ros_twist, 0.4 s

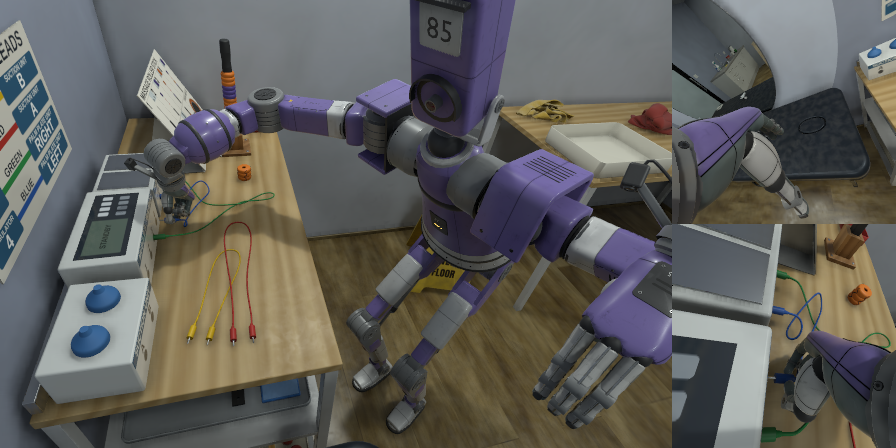R 533 -485 807, 38 21 -90, -67 -61 -42, 0, tips 10 39 105, 18 61 106, 6 45 63, -10 43 56. L 372 390 1165, 0 0 -100, -100 0 0, 96, tips 15 12 123, 21 -106 124, 4 -106 125, -13 -107 122. Base. Camera 728 386 1517, -52 -57 -64, -78 62 8

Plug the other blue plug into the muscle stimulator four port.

right_twist: {linear: {x: 0.018, y: -0.009, z: -0.001}, angular: {x: 0.00, y: 0.00, z: 0.01}}
right_gripper: {position: 0.000}
right_thumb: {thumb_x: 0.000, thumb_y: 0.000, thumb_z: 0.000}
right_index: {index_x: 0.000, index_y: 0.000, index_z: 0.000}
right_middle: {middle_x: 0.000, middle_y: 0.000, middle_z: 0.000}
right_ring: {ring_x: 0.000, ring_y: 0.000, ring_z: 0.000}
left_twist: {linear: {x: 0.000, y: 0.000, z: 0.000}, angular: {x: 0.00, y: 0.00, z: 0.00}}
left_gripper: {position: 0.096}
left_thumb: {thumb_x: 0.000, thumb_y: 0.000, thumb_z: 0.000}
left_index: {index_x: 0.000, index_y: 0.000, index_z: 0.000}
left_middle: {middle_x: 0.000, middle_y: 0.000, middle_z: 0.000}
left_ring: {ring_x: 0.000, ring_y: 0.000, ring_z: 0.000}
cmd_vel: {linear: {x: 0.000, y: 0.000}, angular: {z: 0.000}}
